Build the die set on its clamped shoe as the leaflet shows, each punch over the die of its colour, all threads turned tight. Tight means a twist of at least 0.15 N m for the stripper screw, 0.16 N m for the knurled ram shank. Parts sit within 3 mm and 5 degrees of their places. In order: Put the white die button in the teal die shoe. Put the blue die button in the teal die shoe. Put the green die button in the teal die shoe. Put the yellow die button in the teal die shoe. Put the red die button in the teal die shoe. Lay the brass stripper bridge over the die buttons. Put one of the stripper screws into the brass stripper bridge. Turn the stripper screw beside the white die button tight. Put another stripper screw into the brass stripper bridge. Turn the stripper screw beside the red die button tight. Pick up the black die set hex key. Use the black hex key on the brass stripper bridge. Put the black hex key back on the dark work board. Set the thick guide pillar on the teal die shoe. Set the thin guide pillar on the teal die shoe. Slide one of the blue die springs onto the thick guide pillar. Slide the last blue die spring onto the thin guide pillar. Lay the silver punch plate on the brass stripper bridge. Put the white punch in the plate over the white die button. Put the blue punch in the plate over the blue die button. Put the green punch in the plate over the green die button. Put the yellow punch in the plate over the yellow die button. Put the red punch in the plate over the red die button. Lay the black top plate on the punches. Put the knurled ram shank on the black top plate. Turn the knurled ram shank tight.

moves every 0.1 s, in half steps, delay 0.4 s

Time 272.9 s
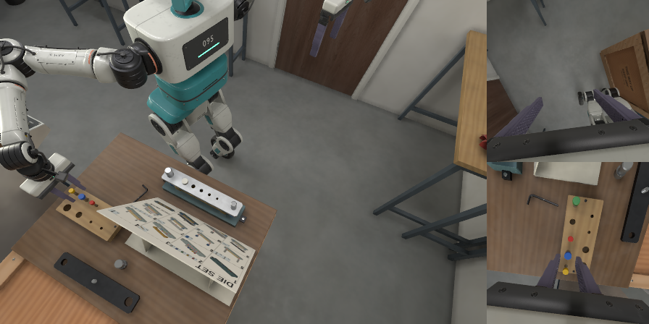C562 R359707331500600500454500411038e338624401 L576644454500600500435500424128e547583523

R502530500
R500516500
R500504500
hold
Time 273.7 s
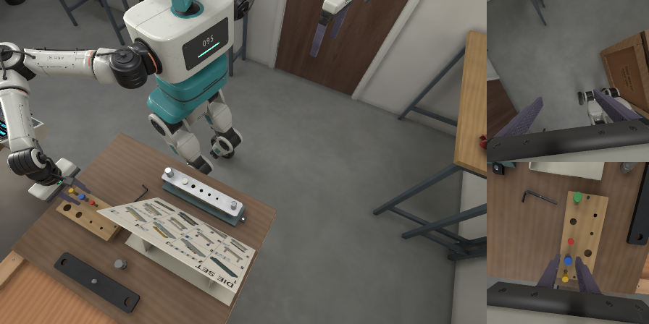C562 R359714331500600500454500411038e338625399 L576644454500600500435500424128e547583523

hold
hold
hold
hold
R500480500
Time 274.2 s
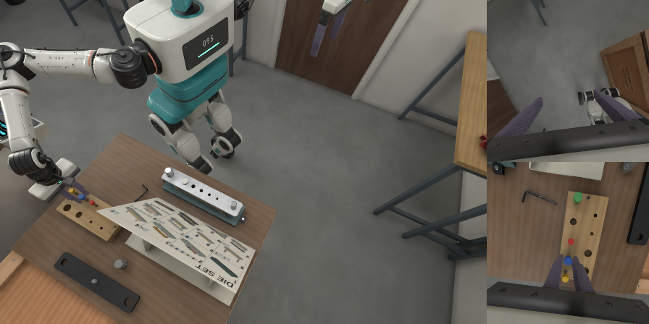C562 R359714331500600500454500411020e338625399 L576644454500600500435500424128e547584523

R500456500e499496512
R500444500
R504442501
R526448502502500499500
R553456503505500497500
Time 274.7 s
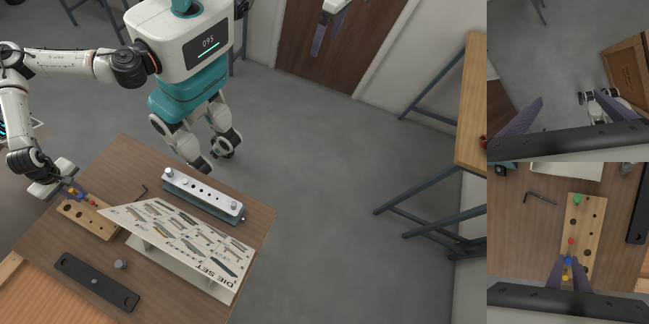C562 R359711331499600500454500411020e338625399 L576644454500600500435500424128e547584523

R575464504505500497500
R592468504507500496500e505496456
R599472506507500496500e507502444
R601476506507500496500e511502437
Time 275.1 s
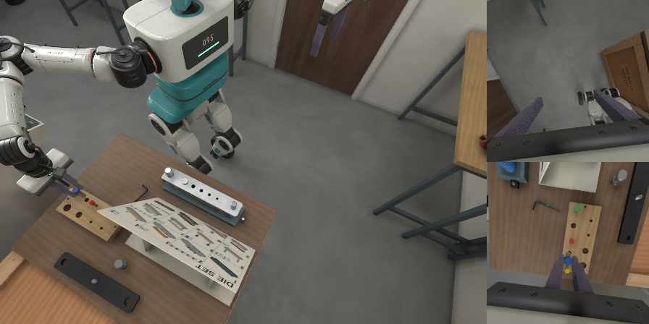C562 R363699331500600501453501411020e338622401 L576644454500600500435500424128e547583523

R601478506507500496500e515502432
R601480506507500496500e518506428
R602482504508500494500e525508422
R602484504508500494500e533512417
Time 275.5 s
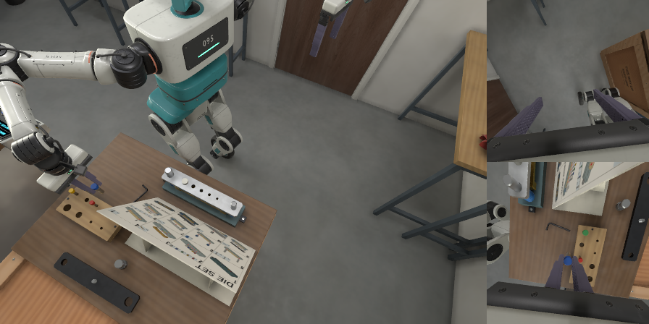C562 R383693332503600506454506412020e339621392 L576644454500600500435500424128e547584523

R602486504507500496500
R601488506507500496500
R601490506507500496500
R603492507507500496500
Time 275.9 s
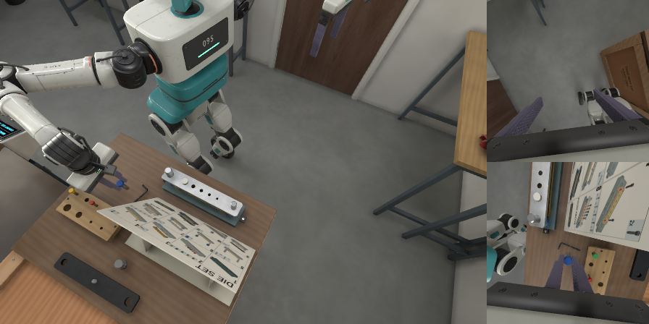C562 R406688333506599512454513412020e343621375 L576644454500600500435500424128e547583523

R603496507508500494500
R602500504508500494500
R600508504507500496500
R592516504507500496500
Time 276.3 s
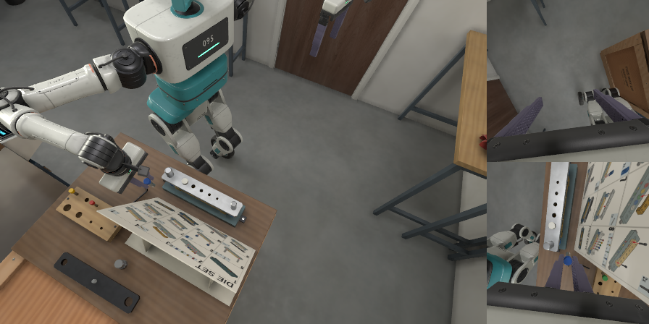C562 R428686334508598517454519413020e353625357 L576644454500600500435500424128e547583523

R567524504
R536528503
R514518501500500498500
hold
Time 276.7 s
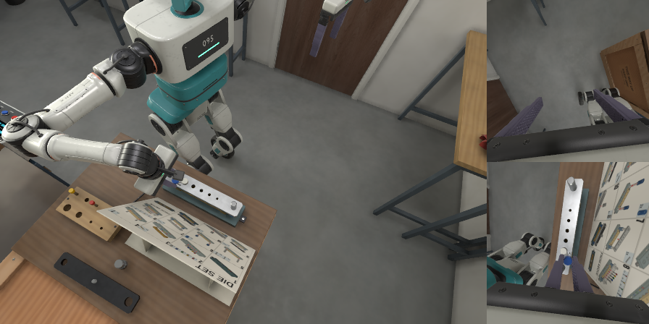C562 R450687335511597524455526414020e369631340 L576644454500600500435500424128e547583523

hold
R500500500
hold
R500506500
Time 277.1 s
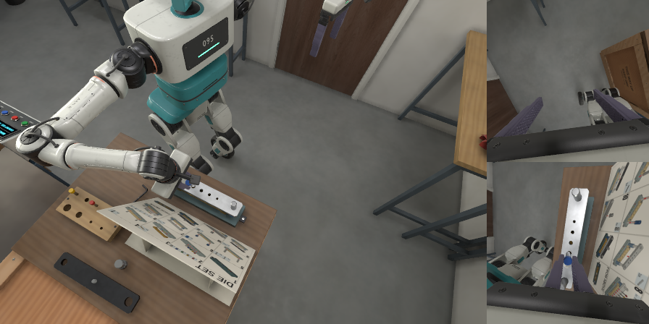C562 R458691336512596525456528415020e377634335 L576644454500600500435500424128e547583523

R500510498
R500508498
R498506500
R498504500
R499502498
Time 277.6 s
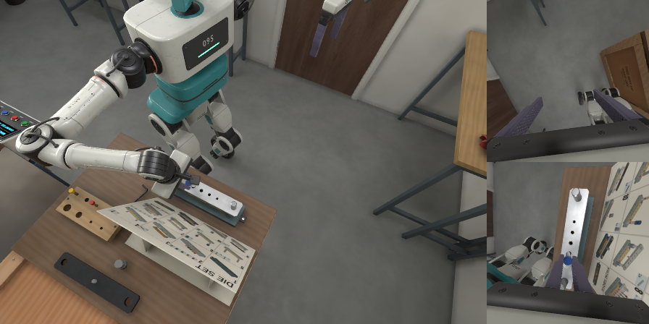C562 R458692336512596525456528415020e377634335 L576644454500600500435500424128e547583523

hold
R499502498
R501500502486500507500
R504500509472500514500
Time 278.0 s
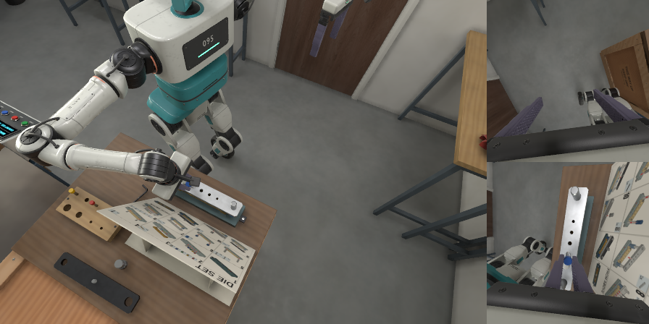C562 R458693336512596525456528415020e376634336 L576644454500600500435500424128e547583523

R507500514467500517500
R507500512471500516500
R506500508484500508500
hold
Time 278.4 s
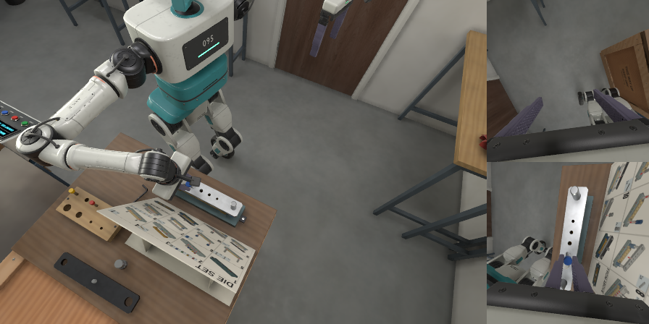C562 R458694336510597522455524414020e377635335 L576644454500600500435500424128e547583523

hold
hold
R501500502500500500500
hold
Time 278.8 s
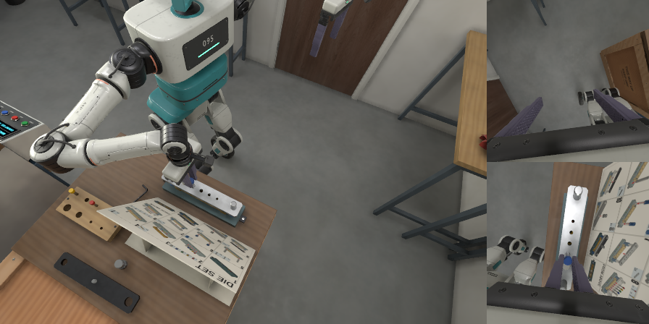C562 R459694338500600501454501411020e385637331 L576644454500600500435500424128e547583523

R500506500
R500514500
R500524500
R500530500
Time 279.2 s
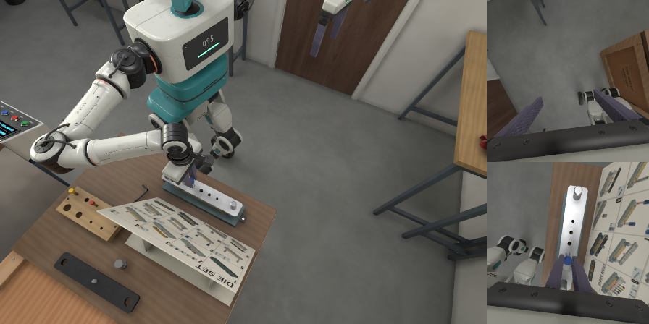C562 R459694338500600501454501411020e385637331 L576644454500600500435500424128e547583523

R500528500e496498501
R500522500
R500516500
R500514500
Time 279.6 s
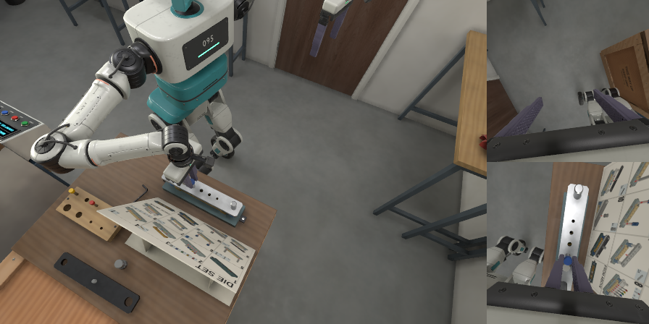C562 R459697338500600501454501411020e385637332 L576644454500600500435500424128e547583523

R500512500
R500512500
R500510500
hold
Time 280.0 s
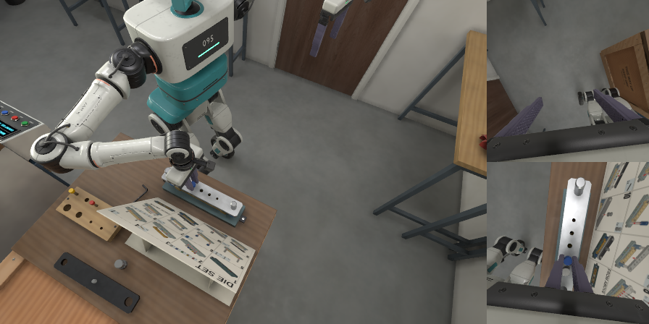C562 R459702338500600501454501411020e384637332 L576644454500600500435500424128e547583523

hold
R500500500500500500510
hold
hold
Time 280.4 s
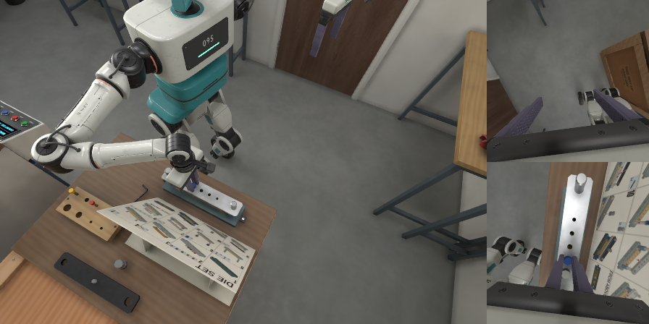C562 R459705338500600501454501411020e384638332 L576644454500600500435500424128e547583523

hold
hold
hold
hold
hold
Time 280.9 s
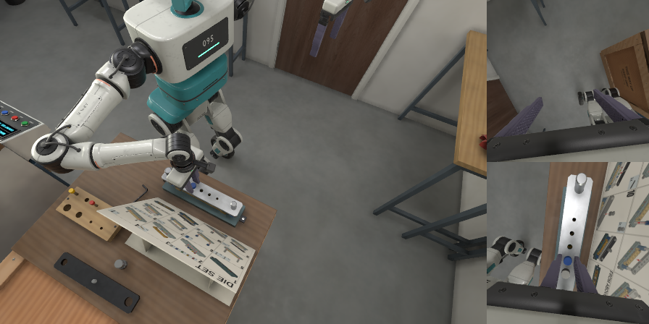C562 R459705338500600501454501411030e384638332 L576644454500600500435500424128e547583523

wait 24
R498486501
R489468502500496500506
R466458504499488498500
R440456508499482498500
R422456506499476496500
R413456501499472496500
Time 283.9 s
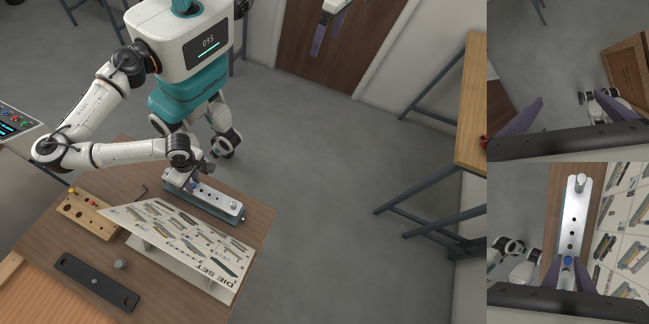C562 R459704338500600501454501411030e384638332 L576644454500600500435500424128e547583523

R409460494499470496500
R409464486499470496500
R409470478499470496500e426482593
R408474471499470496500e438490592
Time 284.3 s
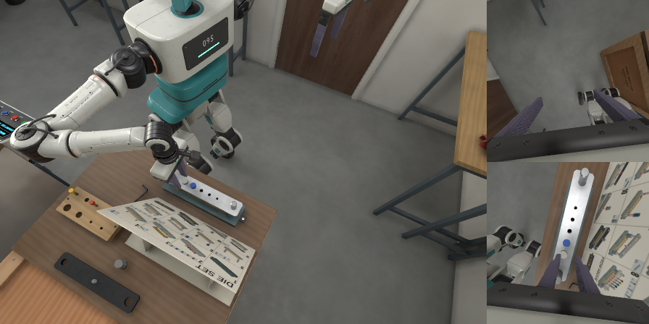C562 R447694339502600500466501406036e371632339 L576644454500600500435500424128e547583523

R410482464501468496500e454498577
R412492456501468496500
R416504449499470496500
R419516445499472496500
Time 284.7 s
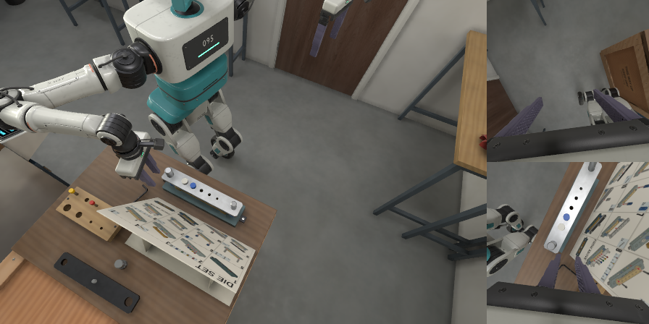C562 R427686337507600499488500401036e351625359 L576644454500600500435500424128e547584523

R427536445499474498500
R439554448500476498500e500506498
R455572458500482500500e502512490
R470580470498488500500e505510487
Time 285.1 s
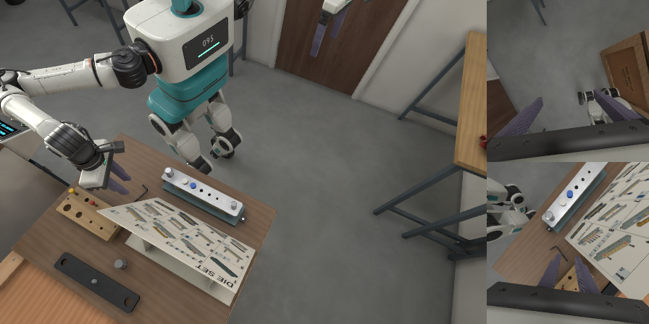C562 R408684328511599502511501401036e343624374 L576644454500600500435500424128e547583523

R485568484e501508494
R495548495e501504496
R499524498
R500508500
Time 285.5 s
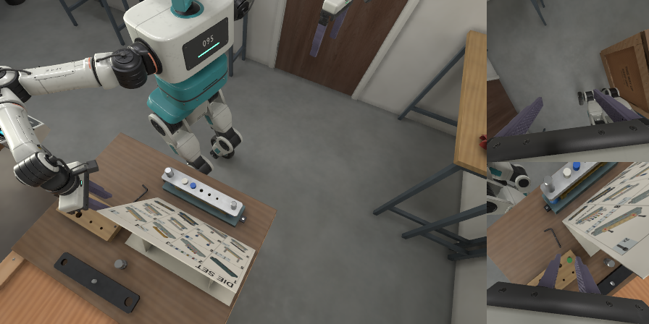C562 R394695317513599505527501404036e343626375 L576644454500600500435500424128e547583523

hold
R500500500
R500502500
R500516500
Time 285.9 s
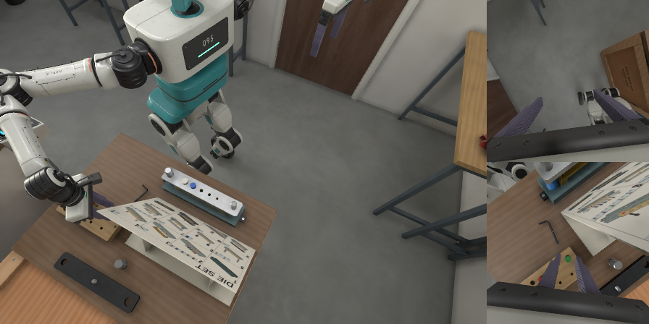C562 R392706315513599504530500405036e343627374 L576644454500600500435500424128e547583523

R502530499
R502534499
R502530499
R502518500
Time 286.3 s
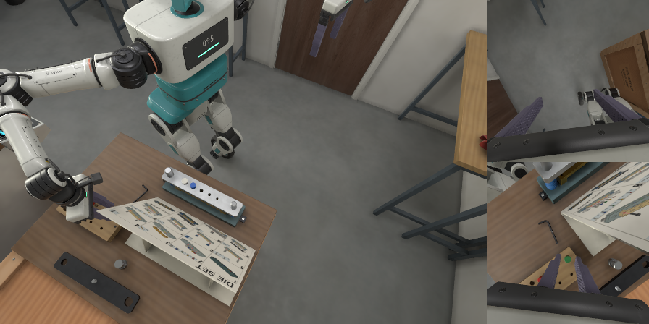C562 R392707315513599504530500405036e343627374 L576644454500600500435500424128e547583523

hold
hold
R500498500500500500464
hold
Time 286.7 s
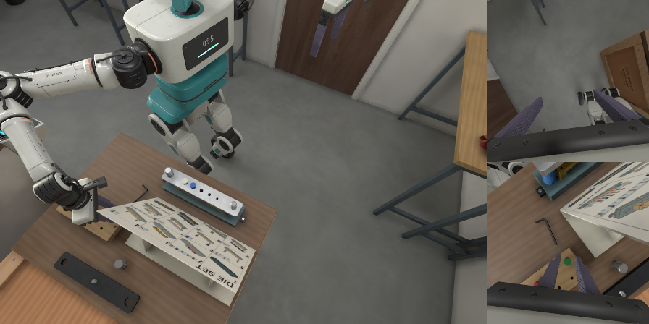C562 R393713314513599504530500405036e344627372 L576644454500600500435500424128e547583523

R500500500
hold
hold
hold
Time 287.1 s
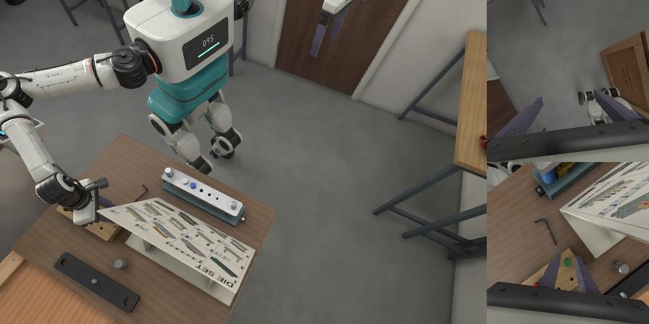C562 R393714314513599504530500405036e344627372 L576644454500600500435500424128e547583523

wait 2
R500478500
R500456500
R500442500e495502511
R500434500
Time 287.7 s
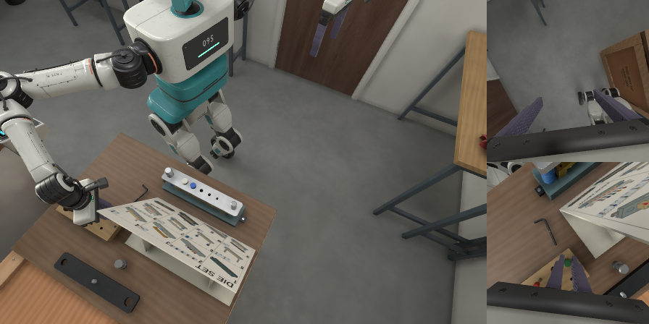C562 R393714314513599504530500405018e344627372 L576644454500600500435500424128e547583523

R500422500
R500410500
R500402500e500500498
R502400500
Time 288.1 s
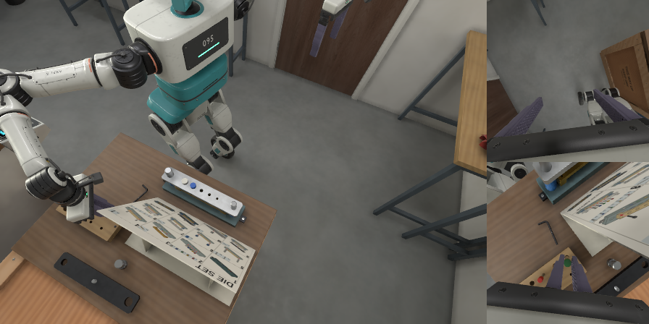C562 R393704314513599504530500405018e343626374 L576644454500600500435500424128e547583523

R519404505500504500500
R538414511498510500500e508484483
R564436518494518499500e510476484
R585462523492524498500
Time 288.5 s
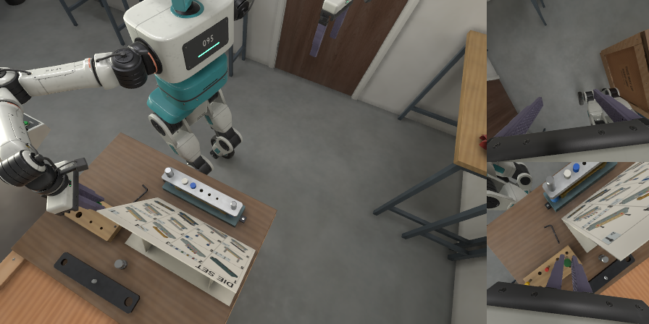C562 R393684314513599504530499404018e343626375 L576644454500600500435500424128e547583523

R596486528490526498500
R598500528490528498500
R596510528490528498500
R596520528490528498500
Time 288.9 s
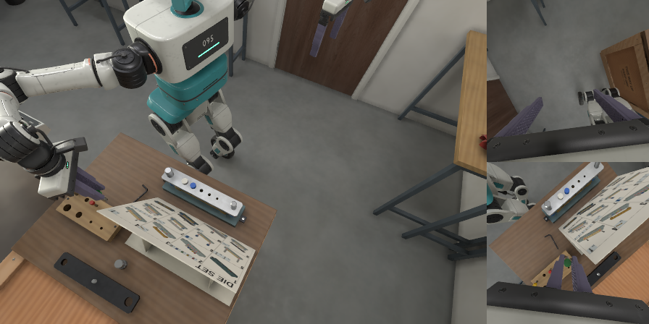C562 R403667317513599499520496402018e345622371 L576644454500600500435500424128e547583523

R596526528490528498500
R592528527492528498500
R590532526492528500500
R590536526492528500500
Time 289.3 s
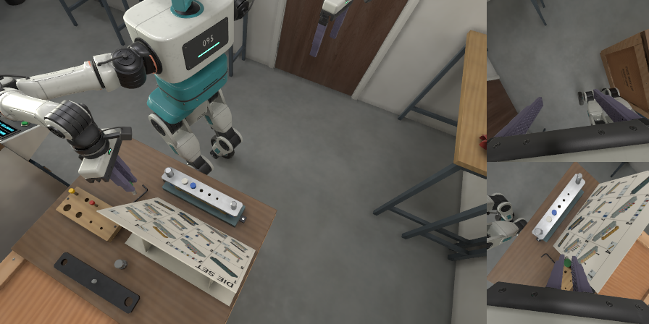C562 R424668323512599488499488401018e349621363 L576644454500600500435500424128e547583523

R588540526492528500500e619556416
R586542525491526502500e628554430
R582546526491524502500e626548448
R574550524491522502500e611532465
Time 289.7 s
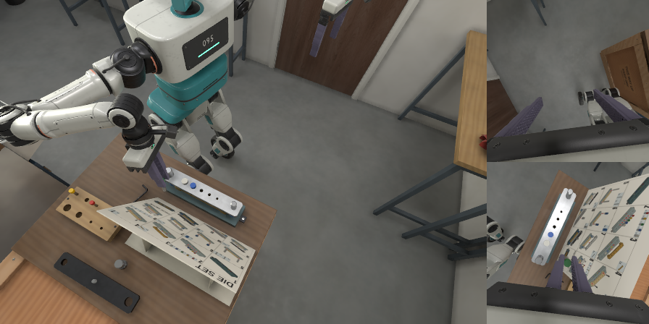C562 R445675329509597479479481404018e363627345 L576644454500600500435500424128e547583523

R553546517494516501500e578512482
R533536510498510500500e539498491
R513520505
hold
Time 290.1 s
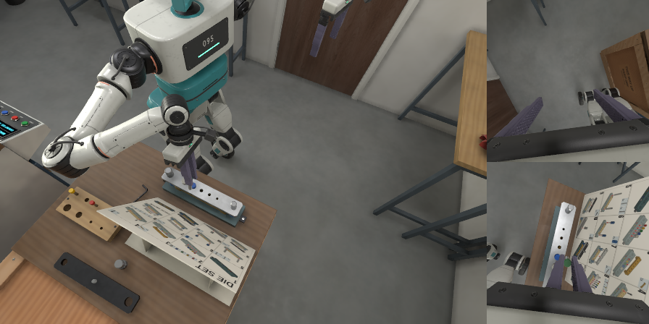C562 R463685335502596472461475411018e391639329 L576644454500600500435500424128e547583523

hold
hold
R500506500
R500512500498500501500
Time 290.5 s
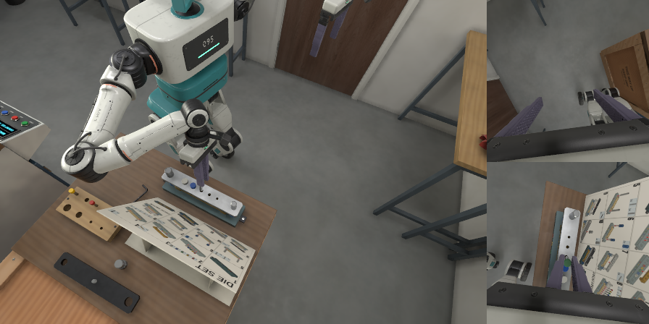C562 R469691337500595470456473415018e402640327 L576644454500600500435500424128e547584523

R500512500
R502506500500500500500
R501502502
R501502502
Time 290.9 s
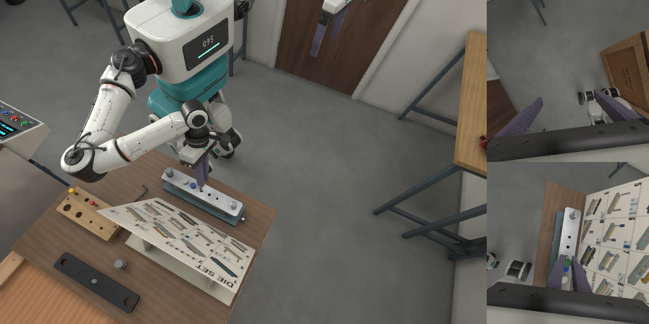C562 R469692337500595470456473415018e402640327 L576644454500600500435500424128e547584523

R501502504
R501502504504500499500
R499500498516500494500
R494500490528500486500
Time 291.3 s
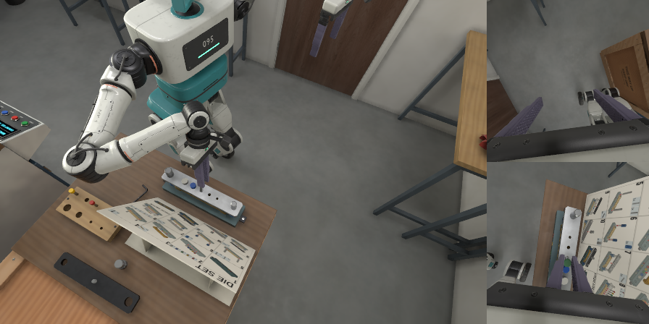C562 R470693337499595469456472415018e402641327 L576644454500600500435500424128e547584523

R491500485533500483500
R493500486529500484500
R496500491517500490500
hold
